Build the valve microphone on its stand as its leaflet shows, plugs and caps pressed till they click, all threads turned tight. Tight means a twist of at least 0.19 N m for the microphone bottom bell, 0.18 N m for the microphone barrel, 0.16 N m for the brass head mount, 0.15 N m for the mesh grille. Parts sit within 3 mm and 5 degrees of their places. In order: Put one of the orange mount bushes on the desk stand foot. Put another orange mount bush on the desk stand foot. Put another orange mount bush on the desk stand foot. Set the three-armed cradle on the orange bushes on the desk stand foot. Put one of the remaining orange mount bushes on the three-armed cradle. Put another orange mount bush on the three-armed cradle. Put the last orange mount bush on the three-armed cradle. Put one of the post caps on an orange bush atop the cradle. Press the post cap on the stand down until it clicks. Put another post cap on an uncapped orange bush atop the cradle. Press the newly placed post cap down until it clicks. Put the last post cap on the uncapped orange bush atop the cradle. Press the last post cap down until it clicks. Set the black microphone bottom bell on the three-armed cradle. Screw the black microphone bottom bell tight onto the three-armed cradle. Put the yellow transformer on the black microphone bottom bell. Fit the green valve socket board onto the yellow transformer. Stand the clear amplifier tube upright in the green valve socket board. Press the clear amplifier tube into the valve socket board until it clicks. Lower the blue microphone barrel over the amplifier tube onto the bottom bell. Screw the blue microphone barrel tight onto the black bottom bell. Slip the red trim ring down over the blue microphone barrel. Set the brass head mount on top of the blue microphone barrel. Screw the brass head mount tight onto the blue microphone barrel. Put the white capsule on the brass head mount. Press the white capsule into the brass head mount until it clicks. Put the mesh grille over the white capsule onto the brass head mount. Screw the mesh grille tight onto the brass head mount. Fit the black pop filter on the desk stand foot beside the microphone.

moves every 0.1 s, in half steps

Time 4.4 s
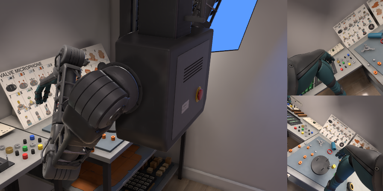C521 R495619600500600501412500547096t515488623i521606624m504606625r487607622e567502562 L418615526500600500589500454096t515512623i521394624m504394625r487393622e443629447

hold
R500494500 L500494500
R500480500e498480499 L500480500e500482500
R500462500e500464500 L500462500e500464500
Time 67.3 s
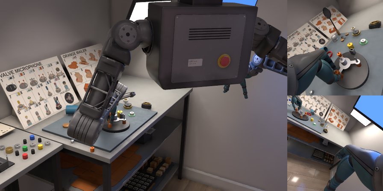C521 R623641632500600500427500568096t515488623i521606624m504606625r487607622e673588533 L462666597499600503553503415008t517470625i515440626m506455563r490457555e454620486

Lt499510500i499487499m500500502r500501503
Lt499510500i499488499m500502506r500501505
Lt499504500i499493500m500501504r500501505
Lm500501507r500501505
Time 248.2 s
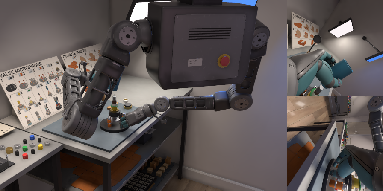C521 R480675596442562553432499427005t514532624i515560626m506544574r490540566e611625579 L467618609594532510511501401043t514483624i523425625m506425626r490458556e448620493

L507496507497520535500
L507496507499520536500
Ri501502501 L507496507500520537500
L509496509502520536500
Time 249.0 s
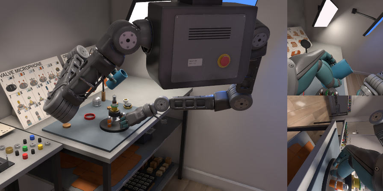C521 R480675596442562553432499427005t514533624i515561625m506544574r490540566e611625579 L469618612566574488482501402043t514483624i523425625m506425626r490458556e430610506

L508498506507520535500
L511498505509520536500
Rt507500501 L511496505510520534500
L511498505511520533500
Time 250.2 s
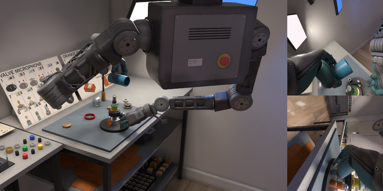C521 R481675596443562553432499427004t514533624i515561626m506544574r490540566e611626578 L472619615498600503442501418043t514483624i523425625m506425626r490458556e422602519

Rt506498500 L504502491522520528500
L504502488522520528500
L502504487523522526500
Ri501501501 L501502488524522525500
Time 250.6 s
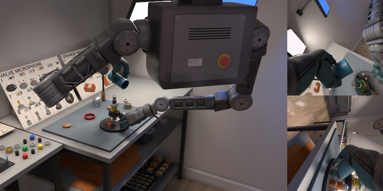C521 R480675596442562553432499427005t514533624i516561625m506544574r490540566e611625579 L472619614480596520431501428043t514483624i523425625m506425626r490458556e419599515

L499504487524520525500
L500504486527520524500
L500504486528520523500
L499504487526520521500
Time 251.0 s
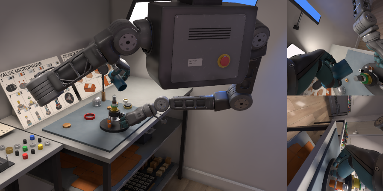C521 R480675596442562553432499427005t514532624i515561625m506544574r490540566e611625579 L471620612469586541421501439043t515483624i523425625m506425626r490458556e417595507

L498504489528520520500
L497504488530520519500
L496504485530520519500
L498504486532520518500
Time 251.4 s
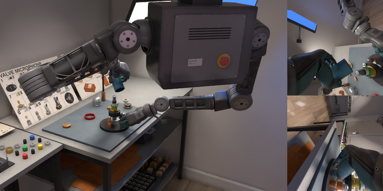C521 R480675596442562553432499427005t514532624i515561625m506544574r490540566e611625579 L470620611465570562413501451043t515483624i523425625m506425626r490458556e414588498

L497504488532520518500
Rt506500501 L497506488531520515500
L495506489532520513500
L495506489533520512500
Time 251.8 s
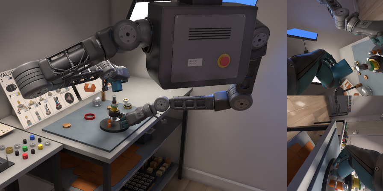C521 R481675596442562553432499427004t514533624i515561625m506544574r490540566e611625579 L469620609469550581407501464043t515483624i523425625m506425626r490458556e413581489

Rt507499501 L497506488533520512500
L495506489533520512500
L495508489535520510500
L493506490536520508500
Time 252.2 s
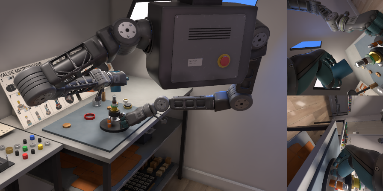C521 R481675596443562553431499427004t514534625i515561626m506544574r490540566e611626578 L469620608479526594403501478043t515483624i523425625m506425626r490458556e418583480

L493506490534520507500
L494506491533518506500
L496506492531516505500
L497504493523512502500
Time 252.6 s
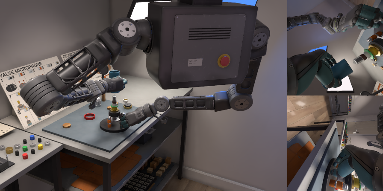C521 R481675596443562553431499427004t514534625i515561626m506544574r490540566e611626578 L468621606490503599400500490043t515483624i523425625m506425626r490458556e424588474

Rt506498500 L498502496514508500500
hold
L500500500502502501500
Ri501501501
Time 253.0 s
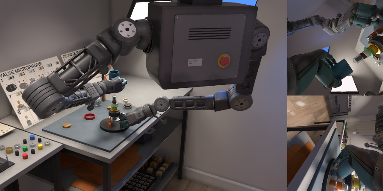C521 R480675596442562553432499427004t514533624i515561625m506544574r490540566e611626578 L467620606493499600400500493043t515483624i523425625m506425626r490458556e426590474

hold
hold
hold
L501516498
L500532500499500502500
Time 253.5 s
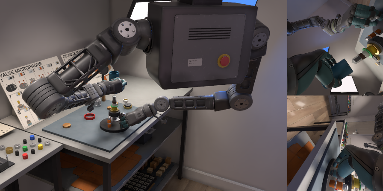C521 R480675596442562553432499427005t514532624i515560626m506544574r490540566e611625579 L467623606493499600400500493043t515483624i523425625m506425626r490458556e426591474

L500554500
L501566498
Rt506500500i501503500 L504568498e516530512
L503554500e511522513
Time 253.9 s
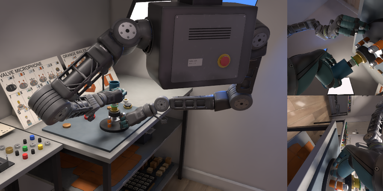C521 R480675596442562553432499427005t514533624i515561625m506544574r490540566e611625579 L468635606493499600400499493043t515483624i523425625m506425626r490458556e429596476

L500532500e505512506
L501514498e503506502
L500504497
hold
hold
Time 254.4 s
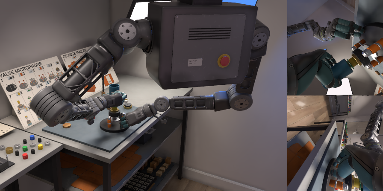C521 R480675596442562553432499427005t514533624i515561625m506544574r490540566e611625579 L467638606493500600400499493043t515483624i523425625m506425626r490458556e430598477

L501508498
L500518497
L500528497
Ri501501501 L501530498
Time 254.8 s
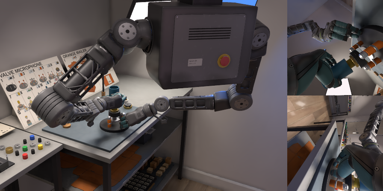C521 R480675596442562553432499427005t514533624i515561625m506544574r490540566e611625579 L467641606493500600400499493043t515483624i523425625m506425626r490458556e431599477

L501520498
L500508500
Rt506499501 L501502498
hold
hold
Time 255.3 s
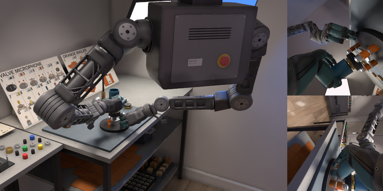C521 R481675596442562553432499427004t514533624i515561625m506544574r490540566e611625579 L467644606493500600400499493043t515483624i523425625m506425626r490458556e432601478

Rt507499501
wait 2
L501504498
L502508501497500500500
L502514501
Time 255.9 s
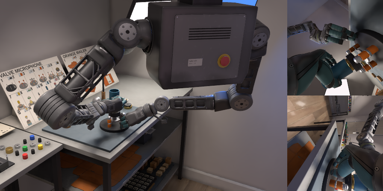C521 R481675596443562553432499427004t514533625i515561626m506544574r490540566e611626578 L467645607493501600400499493043t515483624i523425625m506425626r490458556e432601478

Ri502501501 L500514500
L501510498
hold
Rt506498500
hold
Lt502478495i500511498m500512496r500499499
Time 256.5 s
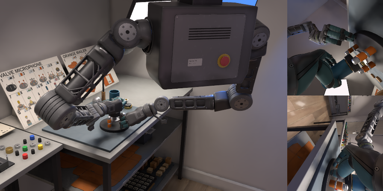C521 R480674596442562553432499427005t515532624i516560626m506544574r490540566e611625579 L467646607493500600400499493044t514483624i523425625m505425626r490457556e432602478

Rt506499500 Lt501492499i500504499m500504499r500499500
Ri501502500 Lt500501500i500499500m500499500r500501500
Lt500503500i500497500m500497500r500501501
Lt500504500i500495500m500495500
Ri501502501 Lt501511500i500487500m500487500r500501504
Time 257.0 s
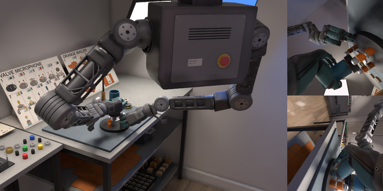C521 R480675596442562553432499427005t514533624i515561625m506544574r490540566e611625579 L467646607493501600400499493053t514488624i523420625m505420626r490458557e433602478

Lt501508500i500490500m501490500r500501505
Rt506500501 Li500495500r500502506
L502500494t501500500m501500500r500501505
L503500472r500500504
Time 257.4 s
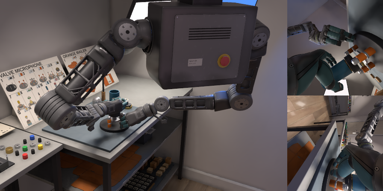C521 R481675596442562553432499427004t514533624i515561626m506544574r490540566e611625579 L467646606493501600400499493067t515494624i523412626m506412626r490460564e433602478

L503500451
Rt506499500 L505496442488498499500
L503488451478496499500
L501476474470496498500
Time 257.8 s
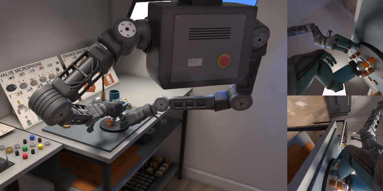C521 R480675596442562553432499427004t514533624i515561626m506544574r490540566e611625579 L468645596491511599400499491067t515494624i523412626m507413626r490460566e431594471

L501470491464496496500
L500466503461494496500
L500468503461494496500
L500468503462494495500
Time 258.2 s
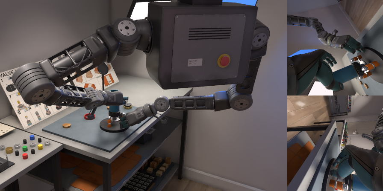C521 R480675596442562553432499427004t514533624i515561626m506544574r490540566e611625579 L468639596488537592401499488067t515494624i523412626m507413626r490460566e418579475

L500468503460494494500
L499468504460494494500
L498468506462494495500
L499476504471494496500e472434556
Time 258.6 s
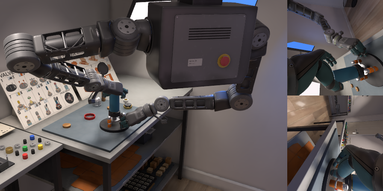C521 R480675596442562553432499427005t514533624i515561625m506544574r490540566e611625579 L467634597487561578401499484067t515494624i523412626m507413626r490460566e407560490

L503484502479496495500e486470527
L503486500483498496500e494490508
L502486501485498497500
L500484503481496496500
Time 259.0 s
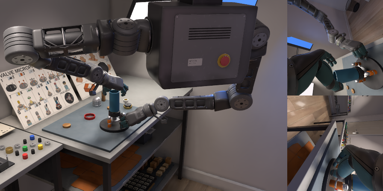C521 R480675596442562553432499427005t514533624i515561626m506544574r490540566e611625579 L468631597487570570402499482067t515494624i523412626m507413626r490459566e405555494

L501478506472494495500
L501472508464494492500
Re498502499 L501470513463496490500e489454556
L497476518461494492500e490424579
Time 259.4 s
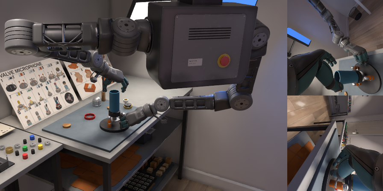C521 R480675596442562553432499427005t514533624i515561626m506544574r490540566e611625579 L468626598489586551402500479067t515494624i523412626m507413626r490460566e403550501

Ri501502500 L493482524461492492500e498412595
L495490528460492491500e504430591
Rt506500501 L498494530461494489500e508454585
L499498532461494489500e510470579
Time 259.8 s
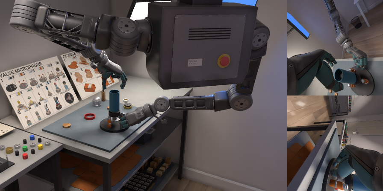C521 R481675596443562553432499427004t514534624i515562625m506544574r490540566e611626579 L467624603493597525403499475067t515494624i523412626m507413626r490460566e404536519

L498504530464494489500e516474580
Ri501501501 L497508528465494490500e516484573
Ri501500501 L499510519473494490500e515490558
Rt506498501 L502508511482496494500e510498537
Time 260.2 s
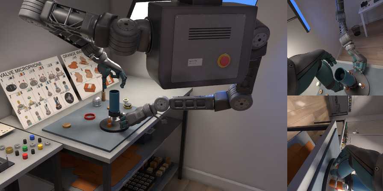C521 R481675596443562553431499427004t514534625i515561626m506544574r490540566e611626578 L467626608499600503404500471067t515494624i523412626m507413626r490460566e407532534

Rt506498500 L500506503492498497500e508496520
L500502500
L500502500500500500500
Le504492505
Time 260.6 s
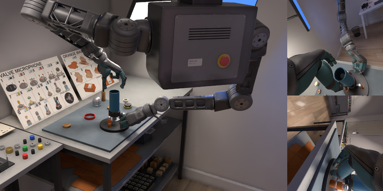C521 R480675596442562553432499427005t514533624i515560626m506544574r490540566e611626579 L467626608499600501404500471067t515494624i523412626m507413626r490459566e408531536

L501500498
hold
hold
hold
L505522496498502499500
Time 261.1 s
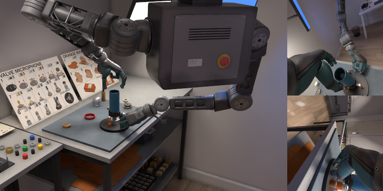C521 R480675596442562553432499427005t514533624i515560626m506544574r490540566e611626579 L467626608499600501404500471067t515494624i523412626m507413626r490460566e408530537

L506540495
L506548495
L501540498
L501526498
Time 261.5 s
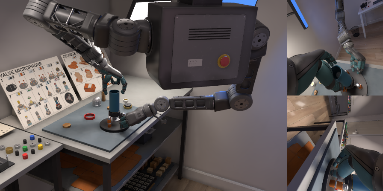C521 R480675596442562553432499427005t514533624i515560626m506544574r490540566e611626579 L468634607500600500404500472067t515494624i523412626m507413626r490459566e409534540

hold
Ri501502500
hold
Rt506500501 L501500498500494500500
L501500498500462500500
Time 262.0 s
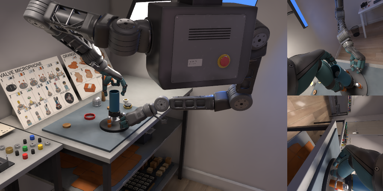C521 R481675596442562553432499427004t514533624i515561625m506544574r490540566e611626579 L468635608500600500404500471067t515494624i523412626m507413626r490460566e409535541

L501502498499428502500e521428508
L504500498500408500500
L500498500502410501500e591370580
L496498499502438501500
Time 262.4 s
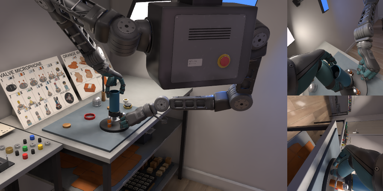C521 R481675596443562553431499427004t514534624i515562625m506544574r490540566e611626578 L469635607500600500434500425067t515494624i523412626m507413626r490459566e418516548

Rt506498501i501500501 L494500498502472501500
hold
Rt506497500
Ri501500501
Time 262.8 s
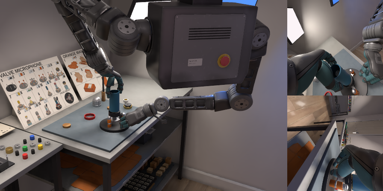C521 R481675596443562553431499427004t514533625i515561626m506544574r490540566e611626578 L468635607500600500444500417067t515494624i523412626m507413626r490459566e422511551

hold
L501494498
Ri501502500 L500478500
Rt506500500 L500460500
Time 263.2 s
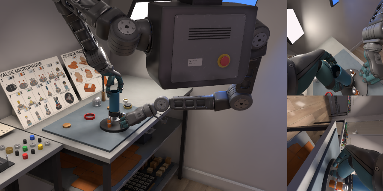C521 R480675596442562553432499427005t514532624i516560626m506544574r490540566e611625579 L468634607500600500444500417067t515494624i523412626m507413626r490459566e423510550

Ri501502500 L502444501
Rt506500501 L503442500
L501452498
L501470498
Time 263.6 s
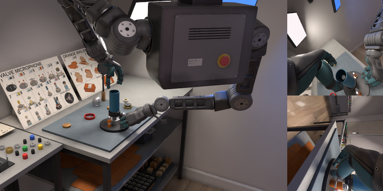C521 R481675596442562553432499427004t514533624i515561625m506544574r490540566e611625579 L468623608500600501444500417067t515494624i523412626m507413626r490460566e424502543

L501486498
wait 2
L501502498
hold
L500500497
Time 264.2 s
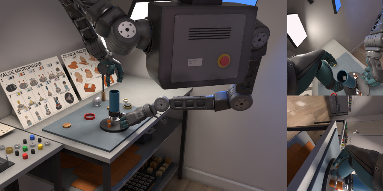C521 R481675596443562553431499427004t514533624i515561625m506544574r490540566e611626578 L468621607500600500444500417067t515494624i523412626m507413626r490459566e425501542

Rt506498500 L496496495498500499500
L493492490498498496500
L490488486496498495500
L488484482495498494500
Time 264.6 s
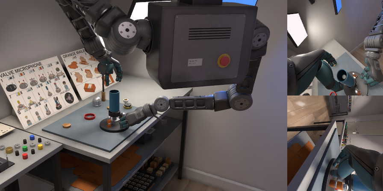C521 R480675596442562553432499427005t514532624i515561625m506544574r490540566e611625579 L466619606502600499445500417067t515494624i523412626m507413626r490459566e422502538

Rt506499501 L486482478495498494500e474514447
L485482472493498493500e468522438
L485484470493498493500e466528431
L485484470493496493500e465536428
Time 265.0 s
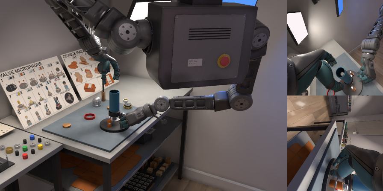C521 R480675596443562553432499427004t514533624i515561625m506544574r490540566e611626579 L463615601507600495446500416067t515494624i523412626m507413626r490459566e417506526

L486486468492496494500e465546426
L487488466492496494500e466556424
L489492467491496496500e468566428
L491494471492496497500e471576430
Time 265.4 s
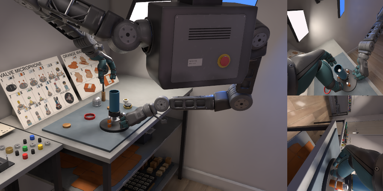C521 R481675596443562553432499427004t514533624i515561625m506544574r490540566e611626578 L461613594511599490448497414067t515494624i523412626m507413626r490459566e409517510

L495498477493496500500e476584441
L498502482492494501500e477594446
L501502488493492503500e483602458
L502502497497492505500e487606466
